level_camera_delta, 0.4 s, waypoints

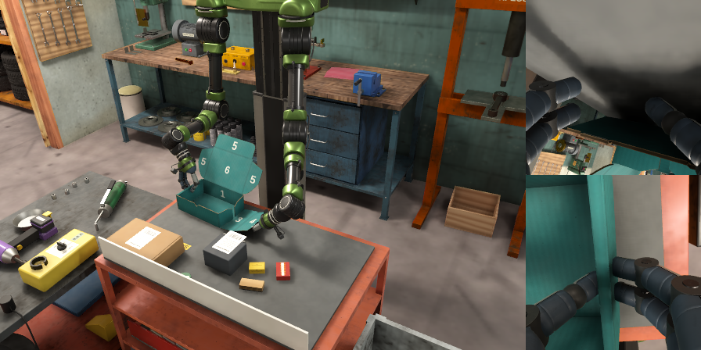R -373 1074 1682, -1 99 -12, -82 6 57, 3, tips 0 -15 143, 12 5 144, -12 5 145. L -36 1111 1459, -17 69 70, -88 21 -42, 51, tips 0 35 145, 12 -34 147, -12 -34 146. Base. Camera 1968, -2 52 86, 100 4 0

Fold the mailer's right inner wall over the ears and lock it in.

R501511500501500500497t500527486i500480490m500480489 L486454510509484498501t500500500i500501500 B500500500
